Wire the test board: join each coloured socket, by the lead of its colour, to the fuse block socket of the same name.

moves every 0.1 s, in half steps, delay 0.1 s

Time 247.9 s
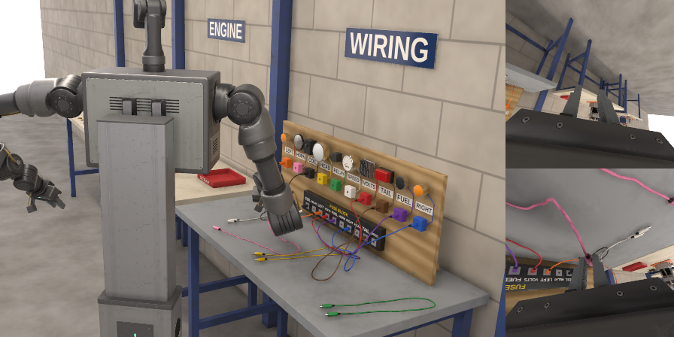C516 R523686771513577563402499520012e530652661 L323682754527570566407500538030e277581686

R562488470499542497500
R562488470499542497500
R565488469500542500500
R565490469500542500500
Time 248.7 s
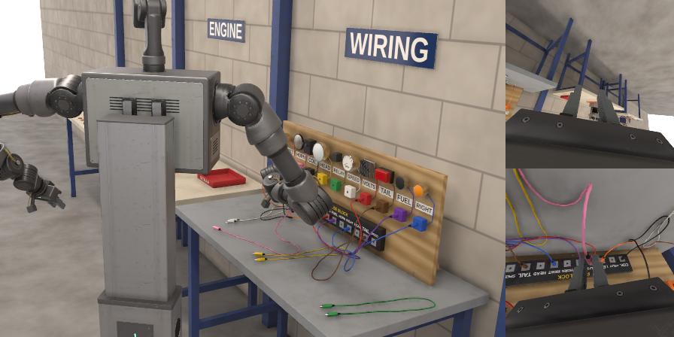C516 R547682759544577546428499570012e551641663 L323682754527570566407500538030e277581686

R565508481498534499500
R568520492500528500500
R571534510500520500500
R574548524500512500500
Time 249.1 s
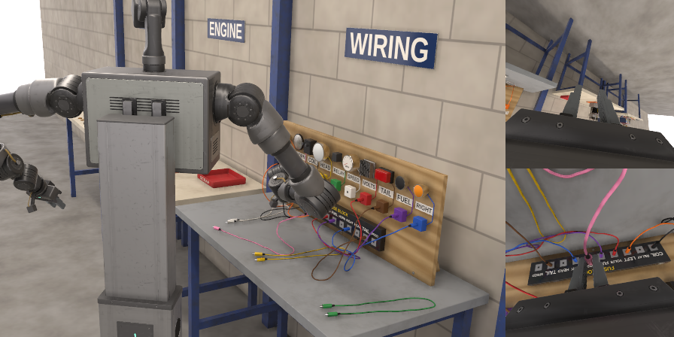C516 R560683755554577534447500585012e555638665 L323682754527570566407500538030e277581686

R576558536500506500500
R575560542e453522528
R563552542e468510537
R550542537
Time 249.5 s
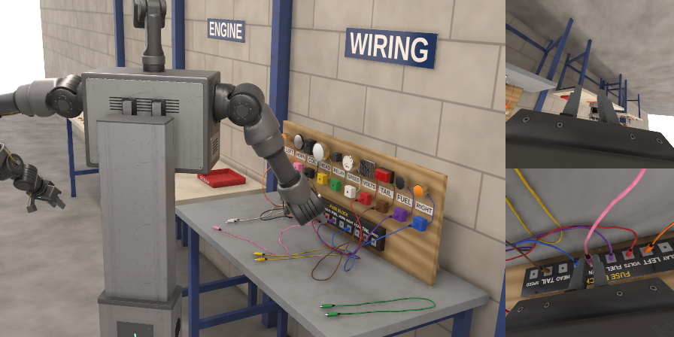C516 R575694761556577530453500588012e544644668 L323682754527570566407500538030e277581686

R533528527
R519514518
R508506510
hold
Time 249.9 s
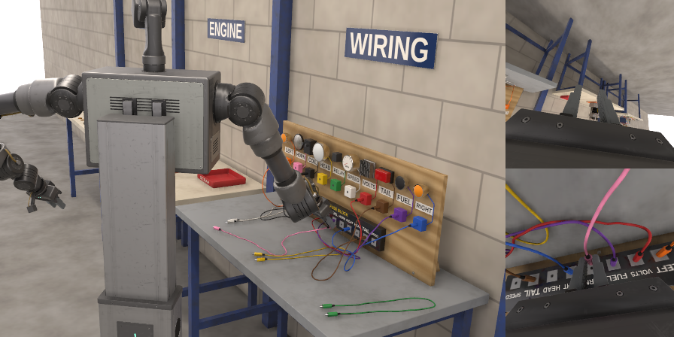C516 R582700766556577530453500588012e541645674 L323682754527571566407500538030e277581686

hold
hold
R504498500
R511494502
R519492504500498500500
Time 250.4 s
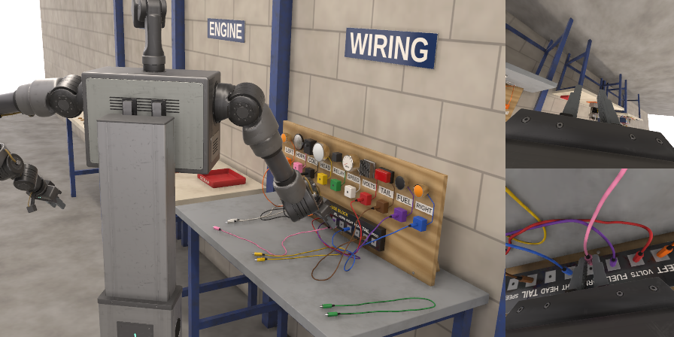C516 R583700767556577531452500588012e541645675 L323682754527570566407500538030e277581686

R523494504
R524496507
R520496510
R519496511
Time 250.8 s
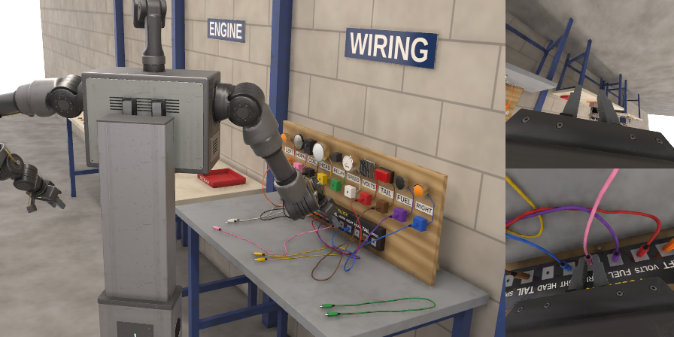C516 R587699768556577531451500587012e542644676 L323682754527570566407500538030e277581686

R522496513
R524498514
R524498514
hold
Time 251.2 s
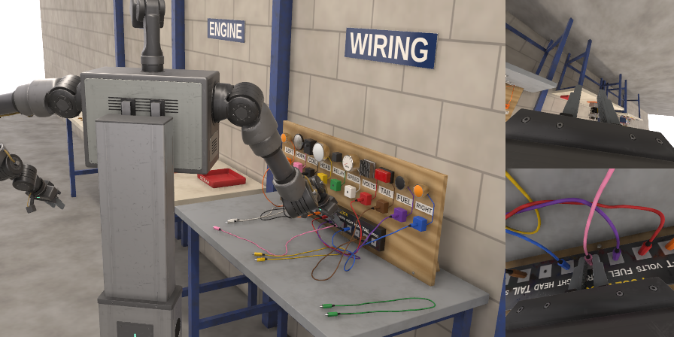C516 R589699769555578530452501587012e542643678 L322682754527570566407500538030e277581686

hold
R507498504
R498498499
R496500500
hold
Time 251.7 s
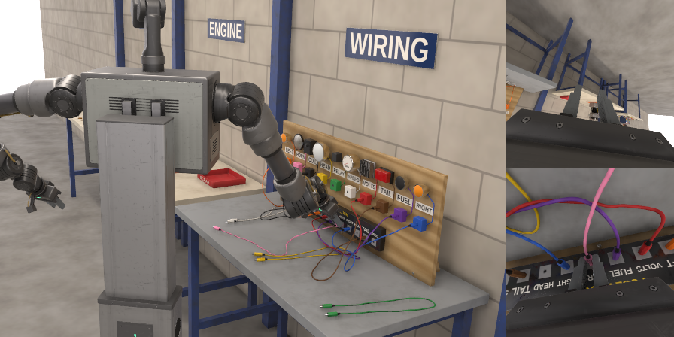C516 R589699769555577530452500588012e542643677 L323682754527571566407500538030e277581686

hold
hold
hold
R497498498500500500518
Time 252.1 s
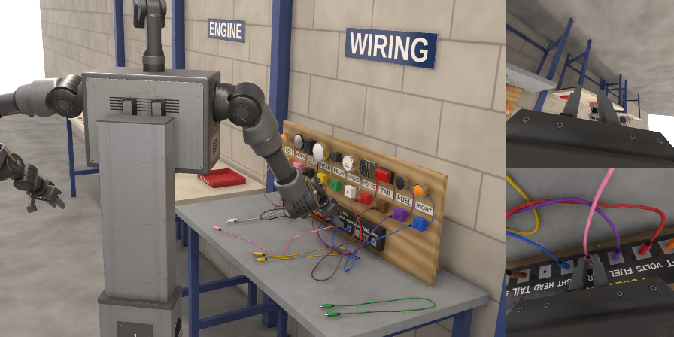C516 R589699769556577531452500588012e542643677 L323682754527570566407500538030e277581686

hold
hold
hold
hold
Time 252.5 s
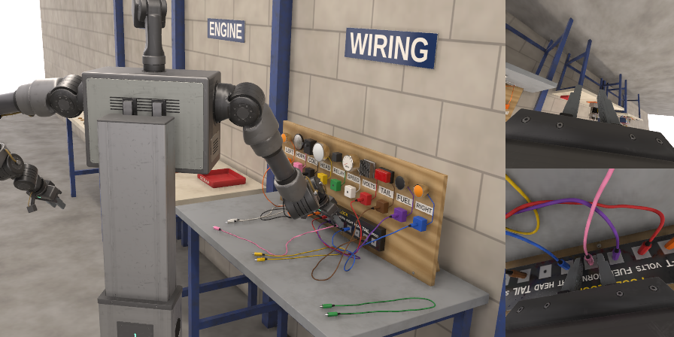C516 R589699769556577531452500588030e542643677 L323682754527571566407500538030e277581686

hold
hold
hold
R498498499
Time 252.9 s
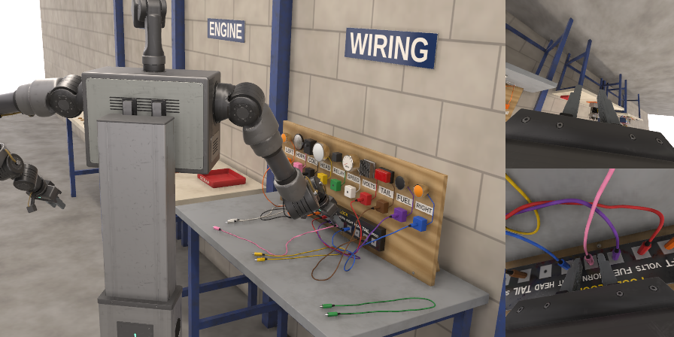C516 R589699769556577531452500588030e542643677 L323682754527571566407500538030e277581686

R492492498
R482480491
R469468482
R452456471
